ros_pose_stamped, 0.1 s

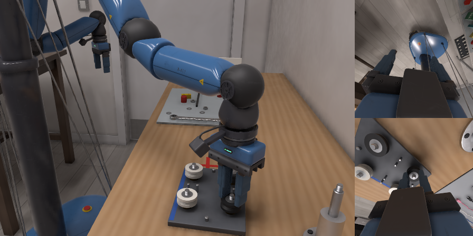R 112 -787 54, 0 0 -100, 14 -99 0, 29. L 276 250 87, 0 0 -100, 0 -100 0, 94. Base. Camera -268 -1132 427, 54 75 -38, 81 -58 0
right_pose: {position: {x: 0.1125, y: -0.7873, z: 0.0539}, orientation: {x: -0.998, y: -0.069, z: 0.000, w: 0.000}}
right_gripper: {position: 0.0287}
left_pose: {position: {x: 0.2764, y: 0.2499, z: 0.0870}, orientation: {x: -1.000, y: 0.000, z: 0.000, w: 0.000}}
left_gripper: {position: 0.0940}
base: {forward: 0.0000, left: 0.0000, turn_left: 0.000}

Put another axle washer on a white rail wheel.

right_pose: {position: {x: 0.1117, y: -0.7869, z: 0.0616}, orientation: {x: -0.998, y: -0.069, z: 0.000, w: 0.000}}
right_gripper: {position: 0.0337}
base: {forward: -0.0001, left: -0.0001, turn_left: 0.000}
